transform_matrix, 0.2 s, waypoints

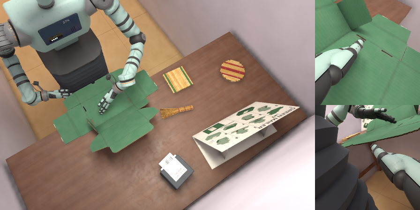R 163 -121 730, -35 87 -34, 92 39 7, 24, tips 46 87 62, 22 118 84, 4 129 86. L 361 6 812, -67 -45 -59, -71 60 36, 25, tips 47 -88 62, 22 -121 82, 10 -130 83. Base. Camera 959 -75 2051, -29 23 -93, 56 83 3
right matrix: -0.197 0.916 -0.350 0.163 0.286 0.395 0.873 -0.121 0.938 0.072 -0.340 0.730; gripper: 0.024; thumb: 0.046 0.087 0.062; index: 0.022 0.118 0.084; middle: 0.004 0.129 0.086
left matrix: -0.196 -0.712 -0.674 0.361 -0.661 0.604 -0.445 0.006 0.724 0.358 -0.589 0.812; gripper: 0.025; thumb: 0.047 -0.088 0.062; index: 0.022 -0.121 0.082; middle: 0.010 -0.130 0.083
base: 0.000 0.000 0.000

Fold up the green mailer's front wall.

right matrix: -0.193 0.921 -0.339 0.196 0.294 0.384 0.875 -0.111 0.936 0.070 -0.345 0.793; gripper: 0.023; index: 0.022 0.121 0.081; middle: 0.004 0.129 0.085
left matrix: -0.189 -0.707 -0.681 0.360 -0.668 0.601 -0.438 0.005 0.720 0.372 -0.586 0.805; gripper: 0.024; index: 0.022 -0.121 0.081; middle: 0.000 -0.128 0.086
base: -0.001 -0.001 0.000
